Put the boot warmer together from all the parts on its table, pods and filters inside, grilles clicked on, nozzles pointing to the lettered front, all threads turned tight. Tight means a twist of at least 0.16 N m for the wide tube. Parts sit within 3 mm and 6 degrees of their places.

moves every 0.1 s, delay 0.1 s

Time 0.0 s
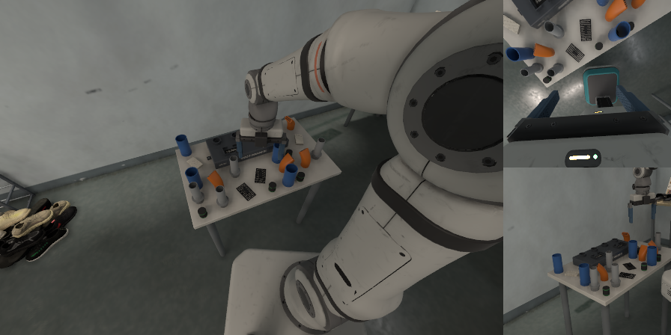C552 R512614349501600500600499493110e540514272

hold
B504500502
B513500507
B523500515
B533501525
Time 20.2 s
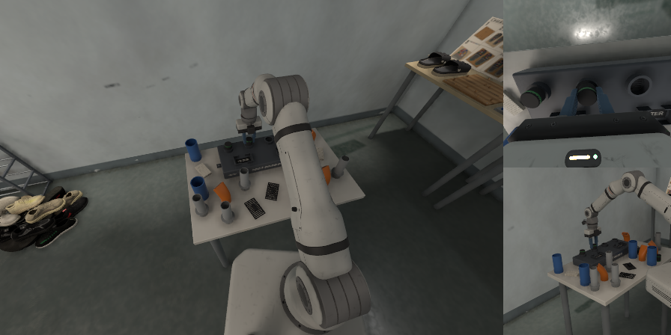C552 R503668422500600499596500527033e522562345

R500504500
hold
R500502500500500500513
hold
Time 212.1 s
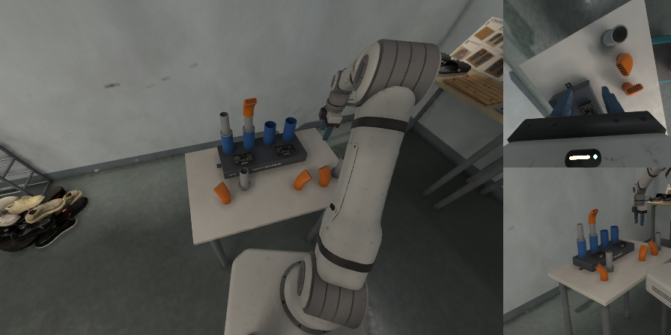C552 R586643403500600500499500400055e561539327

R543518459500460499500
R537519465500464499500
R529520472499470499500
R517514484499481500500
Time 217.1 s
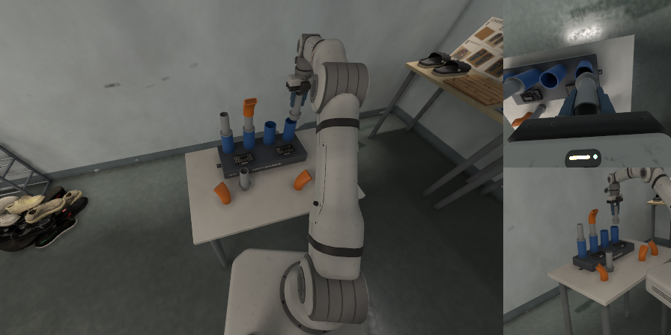C552 R554625434501600499597500522036e548554342

hold
hold
R500499499
hold
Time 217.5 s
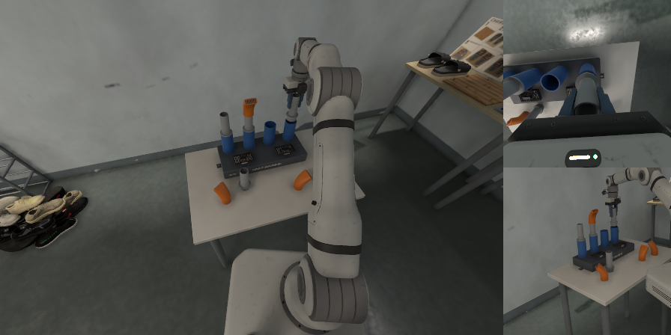C552 R553627435500600499596500527036e548557345

R500502499
R500503499
R500504499501500500500
R500505499501501500500
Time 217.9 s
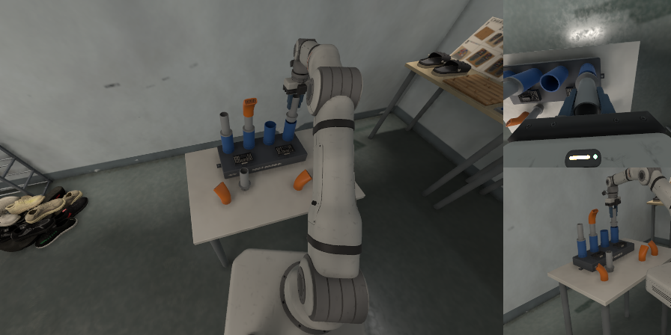C552 R553628435500600499596500527036e547557344

R500504498500508500500
R500503499500515500500
R500503500500518500500
R500502500500518500500
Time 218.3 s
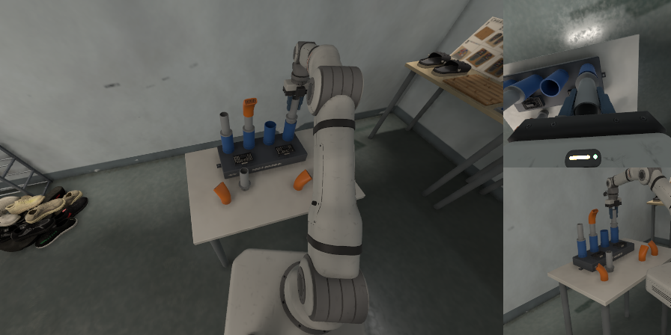C552 R553630435500600500599500512036e547556344

R500503500500519500500
R500503500500518500500
R500504499500511500500
R500504499
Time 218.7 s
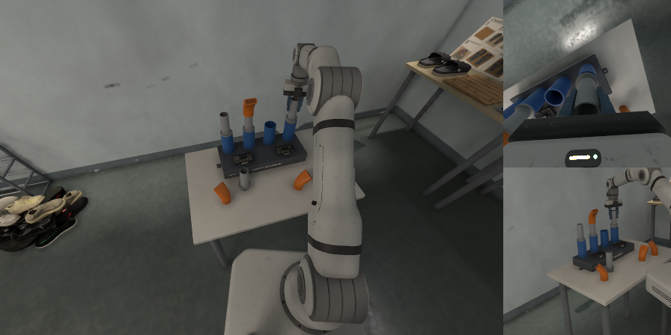C552 R553632435500600500599500486036e547557344

R500504500
R500504500
R500505500
R500504500
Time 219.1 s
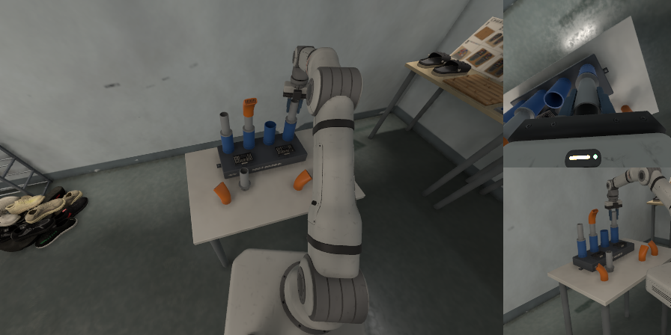C552 R553634435500600500599500485036e547557344

R500504500
R500504499
R500503499
R500502500500500500513
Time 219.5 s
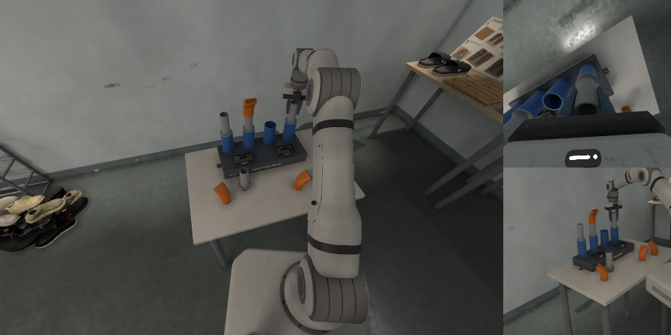C552 R553635435500600500599500485036e547557345

hold
hold
R500501500
hold
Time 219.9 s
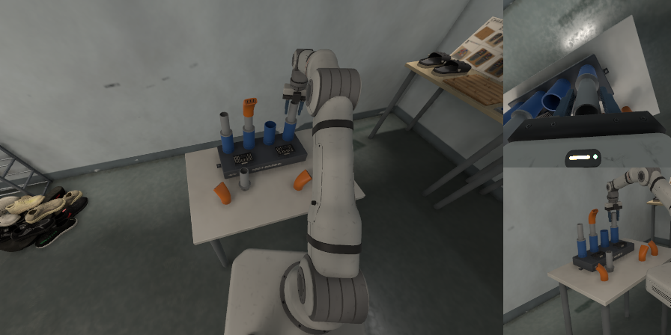C552 R553636435500600499599499485049e547558345

hold
hold
hold
R500480500
R500459499500500500506
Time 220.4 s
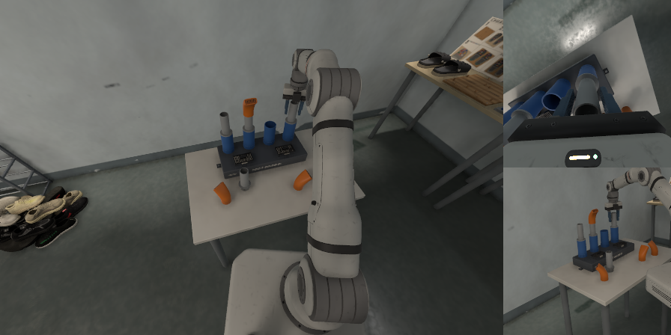C552 R553635435500600499599500485049e547557345

R501444496500498500500
R503444491500496500500
R506458479500496500500
R506477467499496500500
